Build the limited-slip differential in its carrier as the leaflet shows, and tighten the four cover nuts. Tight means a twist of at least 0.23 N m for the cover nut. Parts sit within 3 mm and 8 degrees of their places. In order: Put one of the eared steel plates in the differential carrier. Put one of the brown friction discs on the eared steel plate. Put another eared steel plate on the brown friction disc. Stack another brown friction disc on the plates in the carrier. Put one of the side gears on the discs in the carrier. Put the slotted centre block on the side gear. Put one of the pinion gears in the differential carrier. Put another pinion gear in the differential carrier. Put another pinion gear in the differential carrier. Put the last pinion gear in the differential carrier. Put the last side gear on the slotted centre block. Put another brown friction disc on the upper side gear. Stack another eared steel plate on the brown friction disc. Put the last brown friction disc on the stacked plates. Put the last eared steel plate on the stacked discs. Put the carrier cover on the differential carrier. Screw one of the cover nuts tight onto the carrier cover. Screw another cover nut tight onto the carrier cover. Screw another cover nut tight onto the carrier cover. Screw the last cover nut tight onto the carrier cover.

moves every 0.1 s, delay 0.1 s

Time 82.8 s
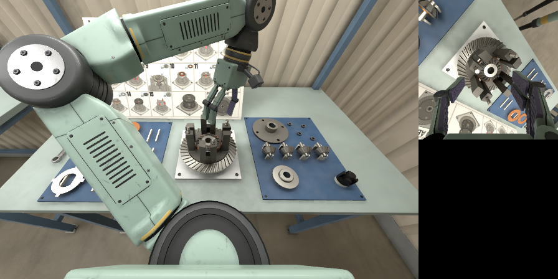C550 R510568337479596481429471436088e447526305 E500550

R559505480502512496500e533504529
R561509479502513496500e537510533
R560513479503513495500e539510531
R558517480502512495500e540504523
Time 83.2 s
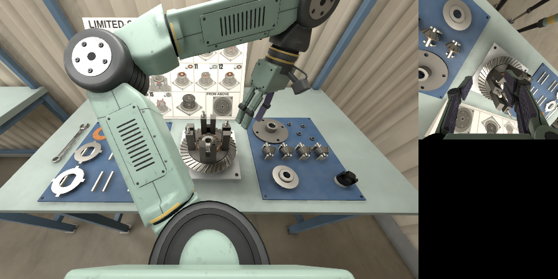C550 R534568329480597488417477449058e460528317 E500550

R558518480502512495500e544512526
R558519479502512495500e548518527
R559520479502512494500
R559519480501512494500
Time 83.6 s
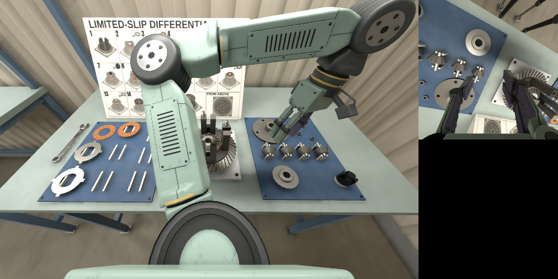C550 R556574322484599494409483462058e480533328 E500550

R557519480501512494500
R559520480501513494500
R558519480501512494500
R558519479501512494500
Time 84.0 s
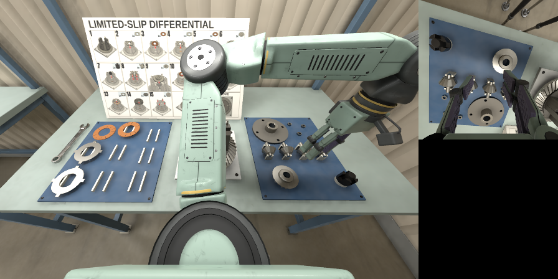C550 R583583312491600498402491481058e501536332 E500550

R553518482501511494500
R545515485500510495500
R535512488500507496500
R526509491500504497500
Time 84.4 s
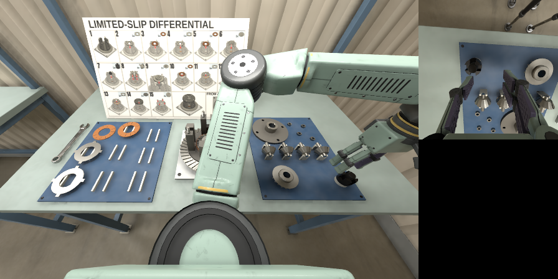C550 R605590304497600500400497497058e521540331 E500550

R513505496
R504502499
hold
hold
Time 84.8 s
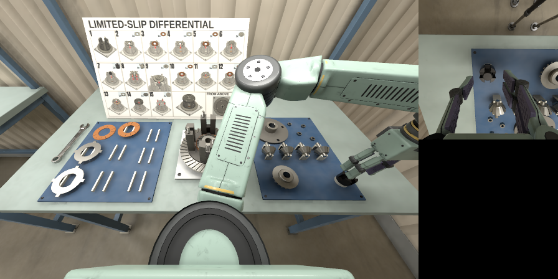C550 R612593301500600500400500500058e527542330 E500550

R501507501
R501514501500501500500
R501518500
R501518500
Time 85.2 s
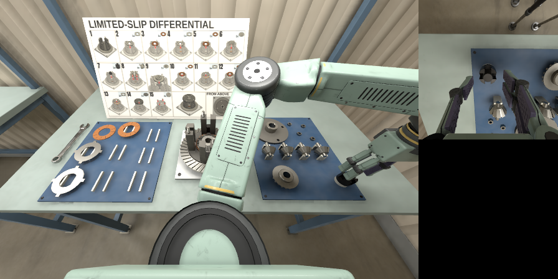C550 R612596302500600500400500501058e527543331 E500550

R500516500
R500512500
R500507500
hold
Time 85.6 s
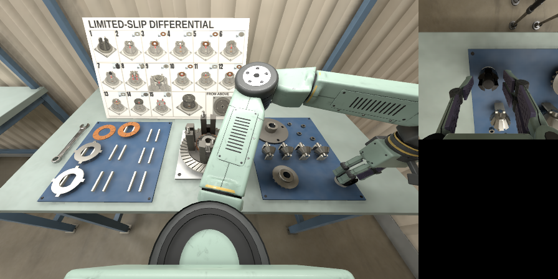C550 R613602302500600500400500501058e528546332 E500550

hold
R500500501500500500476
hold
hold
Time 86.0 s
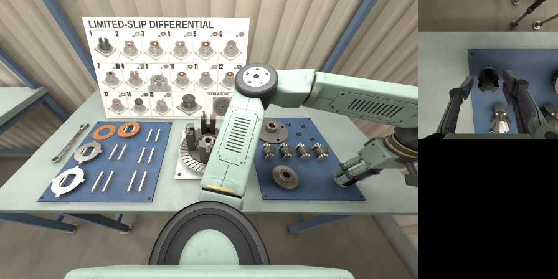C550 R613603302500600500400500501058e528547332 E500550

hold
hold
hold
hold
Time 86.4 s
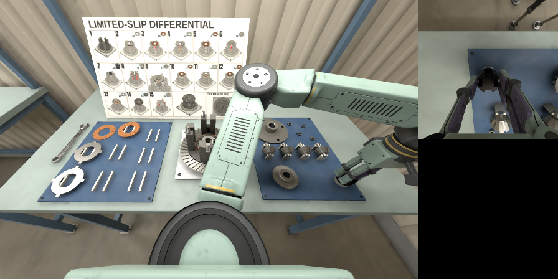C550 R613603302500600500400500501040e528547332 E500550

hold
R500500500500500500490
R500497500
R500494500
R500487499
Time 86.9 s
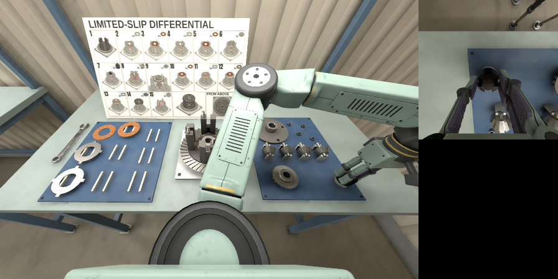C550 R613603302500600500400500501040e527546332 E500550

R500482499
R500475500
R500473500
R500475500
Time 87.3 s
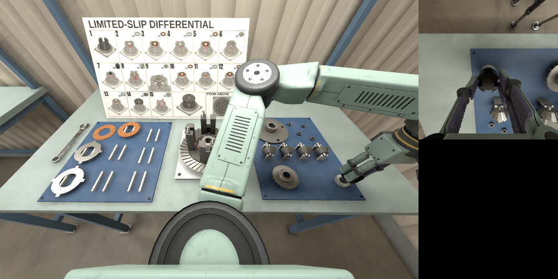C550 R613596302500600500400500501040e527543331 E500550

R500481499
R500489500
hold
hold
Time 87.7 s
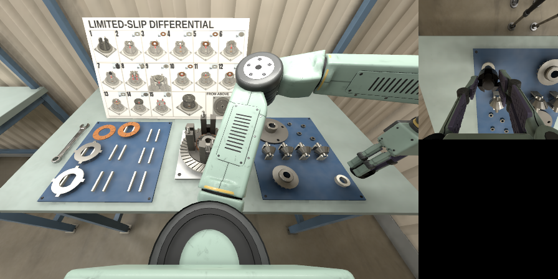C550 R613588302500600500400500501040e527540329 E500550

hold
R488495503
R474491507
R460486511
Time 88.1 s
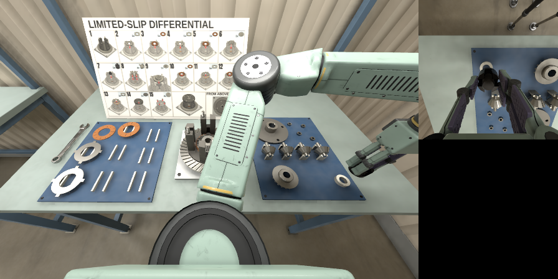C550 R609587303500600500400500501040e526540330 E500550

R452484513
R447482514
R445481515
R443480516e444497498
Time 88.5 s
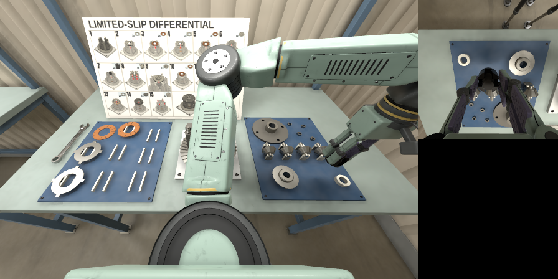C550 R589580308501600500400501501040e507538333 E500550

R442480516
R443481515
R444481515
R443480516
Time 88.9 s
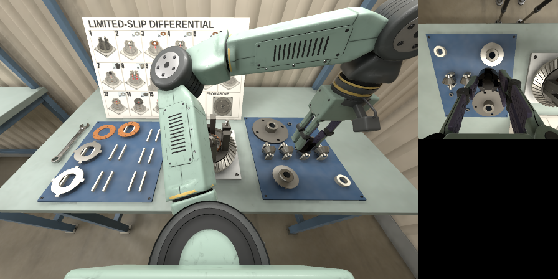C550 R565572315501600500400501501040e483538331 E500550

R442480516e446500480
R443482516e446495473
R443483515e447491465
R441486516e449493461
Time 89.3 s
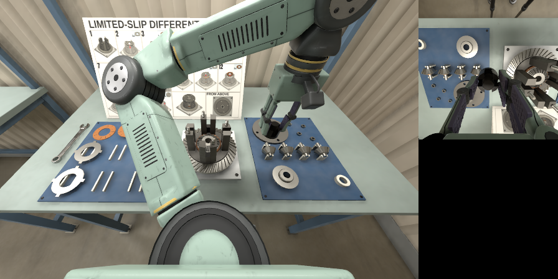C550 R541565322501600500400501501040e460540324 E500550

R441490516e453498460
R440494516e455500457
R442499516e460498454
R444505516e465499454
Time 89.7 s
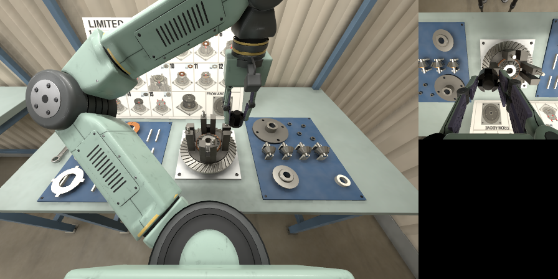C550 R515561328501600500400501501040e439539307 E500550

R452513513e472500458
R470524508e481505472
R490530503e489511490
R500525501e494511499
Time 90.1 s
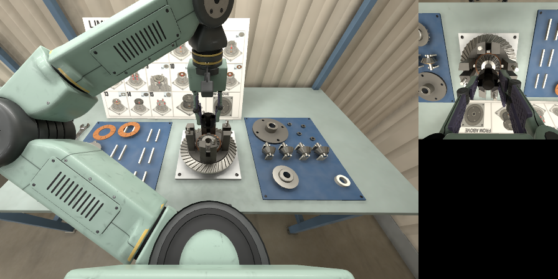C550 R499569333500600500400500501040e427540290 E500550

R501516500e497506500
R500506499
hold
hold
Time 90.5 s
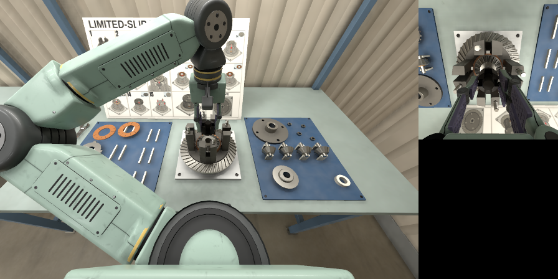C550 R499575333500600500400500501040e425543290 E500550

R500505501
R500512501
R500518500500499500500
R500520500
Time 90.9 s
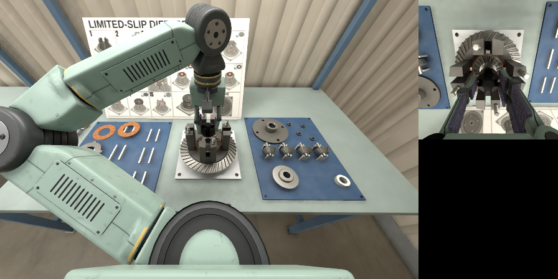C550 R499579333500600500400500501040e425544290 E500550

R500519500
R500516500
R500510500
R500505499
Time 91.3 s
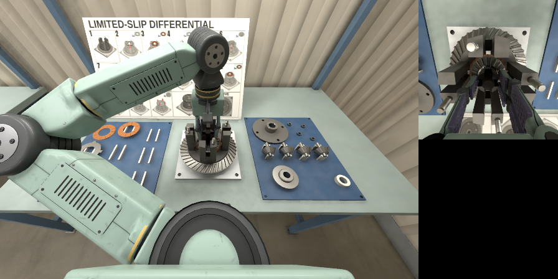C550 R499587333500600500400500500040e423548290 E500550

hold
hold
hold
R500500500500500500510
hold
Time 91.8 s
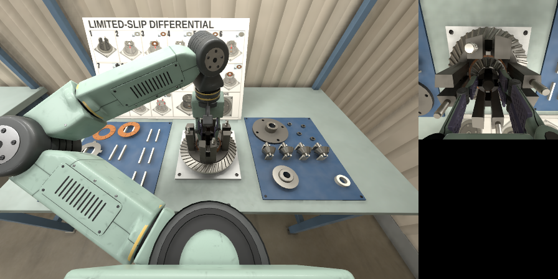C550 R499588333500600500400500500040e423549290 E500550

hold
hold
hold
hold
R500487500
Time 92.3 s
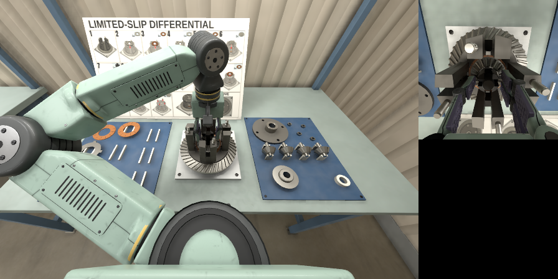C550 R499588333500600500400500500050e423549290 E500550

R500472500
R502458500e509477499
R507453499e513473502
R526462497e521471512
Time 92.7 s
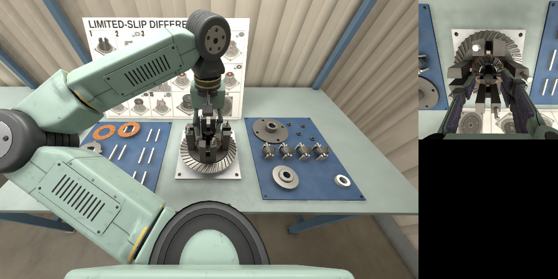C550 R499577333500600500400500500050e425544290 E500550

R545479495e528471521
R557493493
R560502492e537489538
R559511492e538503545
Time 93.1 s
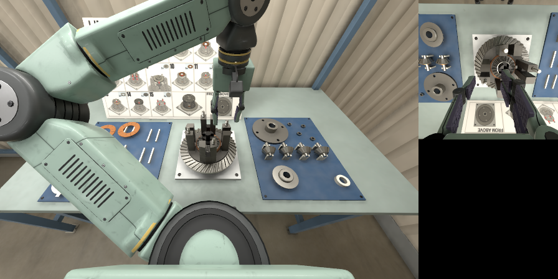C550 R516566331500600500400500500050e436532298 E500550

R557521493500501499500e538511546
R551533494e535511538
R544541494e532522537
R537541495e528524532
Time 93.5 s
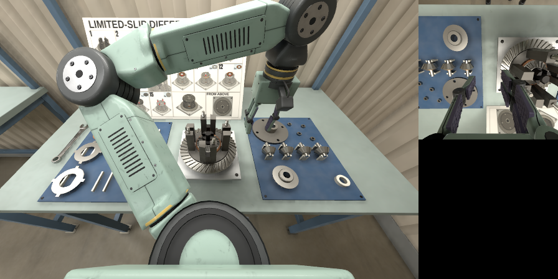C550 R539575328499600500400499501050e453534316 E500550

R533539496e525517523
R525530497
R517521497
R509512499
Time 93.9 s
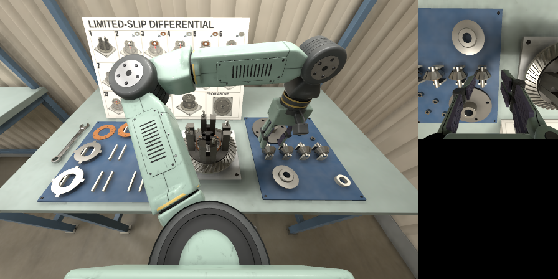C550 R553590326499600500400499501050e464540326 E500550

hold
hold
hold
R500507500
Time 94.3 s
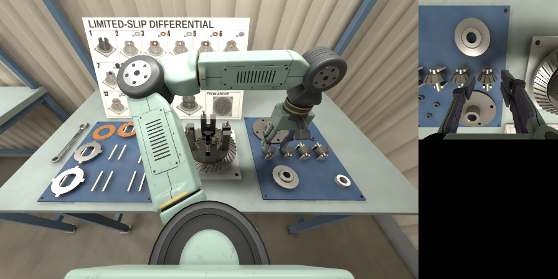C550 R555593326500600500400500501050e466541327 E500550

R500514500
R500518500
R500518500
R500515500
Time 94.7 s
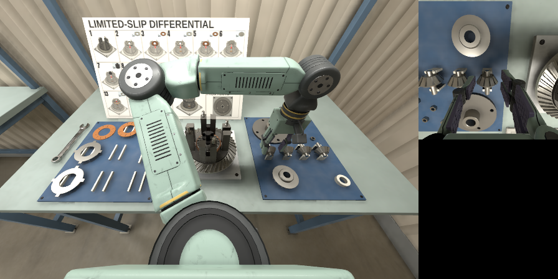C550 R555598326500600500400500501050e465543328 E500550

R500511500
R500507500
R500504500
hold
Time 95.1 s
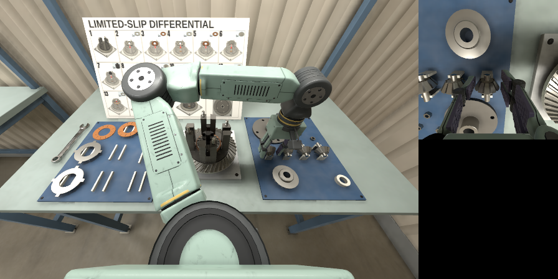C550 R555603326500600500400500501050e465545329 E500550

hold
R500500500500500500485
hold
hold
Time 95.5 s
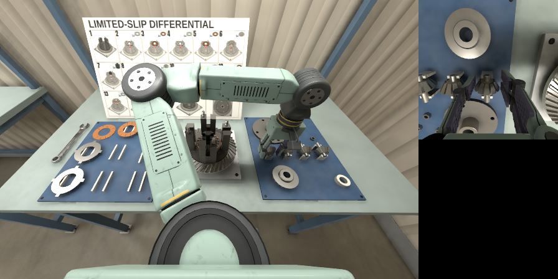C550 R555603326500600500400500501049e465546329 E500550

hold
hold
hold
R500499500
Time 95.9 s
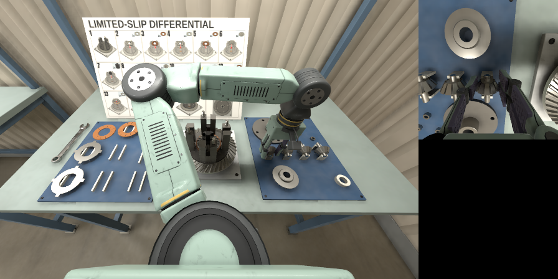C550 R555603326500600500400500501041e465546329 E500550

R500495500500500500490
R500489500
R500480500
R500472500
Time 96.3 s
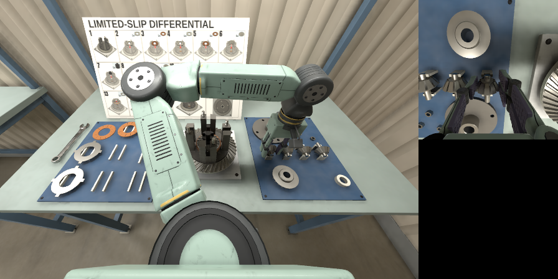C550 R555601326500600500400500501041e465545328 E500550

R500469500
R500472500
R500483500
hold
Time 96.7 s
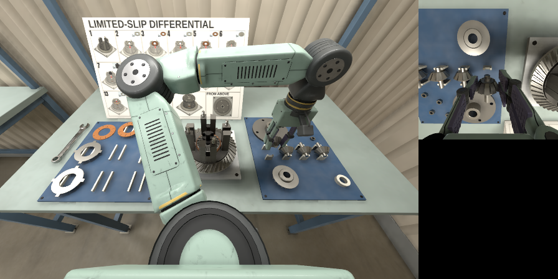C550 R555589326500600500400500501041e466540327 E500550

hold
hold
hold
R493488501500496500500
R484475501500490500500
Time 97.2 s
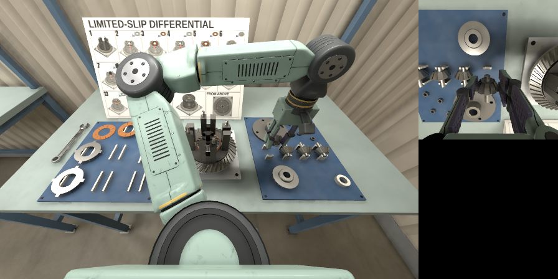C550 R555588326500600500400500501041e466540326 E500550

R476463502500480500500e481488484
R470456503500470500500e479488482
R463454504500463500500e474484474
R456459504500462501500e469480465
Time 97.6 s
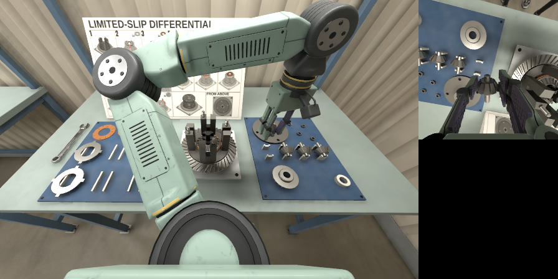C550 R546574327501600500404501473041e458535320 E500550

R447472505500461501500e462485458
R440485506500460501500e458493454
R436495506499460500500e458499451
R435498506500460500500
